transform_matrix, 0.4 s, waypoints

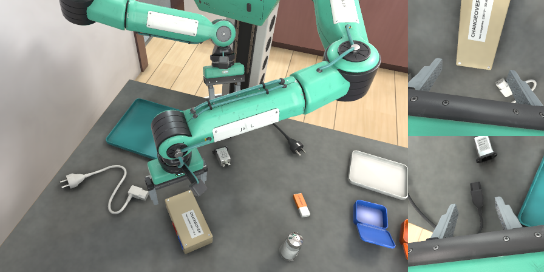R 405 123 82, 39 28 -88, 60 -80 1, 61. L 714 141 83, 0 -1 -100, 76 -65 1, 107. Camera 1025 367 745, -57 -29 -77, -45 89 0
right matrix: 0.698 0.602 0.389 0.405 0.530 -0.799 0.285 0.123 0.482 0.007 -0.876 0.082; gripper: 0.061
left matrix: 0.646 0.763 0.002 0.714 0.763 -0.646 -0.008 0.141 -0.005 0.007 -1.000 0.083; gripper: 0.107

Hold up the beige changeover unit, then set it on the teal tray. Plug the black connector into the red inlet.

right matrix: 0.688 0.613 0.389 0.407 0.538 -0.790 0.293 0.122 0.487 0.008 -0.874 0.074
left matrix: 0.636 0.772 -0.001 0.715 0.772 -0.636 -0.004 0.141 -0.004 0.002 -1.000 0.077; gripper: 0.104
